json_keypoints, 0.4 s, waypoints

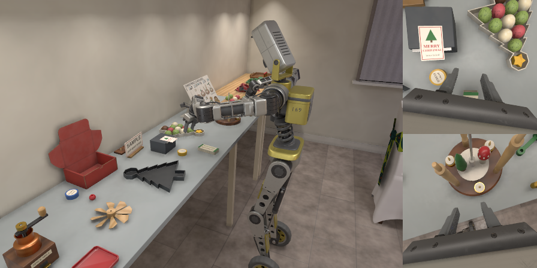R 353 -350 119, 37 -4 -93, -12 -99 -1, 50. L 535 129 122, 36 -10 -93, -27 -96 0, 52. Base. Camera -220 1459 774, 41 -82 -41, -89 -45 -1
{"right": {"points": [309.4, -345.0, 230.4, 357.6, -314.9, 119.0, 349.3, -384.5, 118.7]}, "left": {"points": [492.0, 140.9, 233.5, 525.7, 94.1, 122.4, 544.8, 163.2, 122.2]}, "base": [0.0, 0.0, 0.000]}

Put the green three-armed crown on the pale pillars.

{"right": {"points": [332.5, -478.5, 223.1, 385.3, -461.4, 111.1, 359.4, -526.5, 110.8]}, "left": {"points": [492.2, 141.1, 233.3, 525.9, 94.3, 122.1, 544.9, 163.3, 121.9]}, "base": [0.1, 0.0, 0.000]}
